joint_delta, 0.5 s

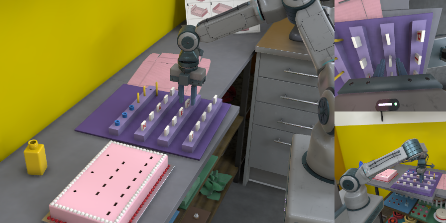R joints -107 -64 -117 93 -63 65 105, 522 -310 57, 0 0 -100, -99 11 0, 30. Torso joints 463. Base. Camera 218 1014 804, 24 -83 -50, -96 -27 0

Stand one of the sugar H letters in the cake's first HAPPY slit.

R499497496502496494503476 B500500500
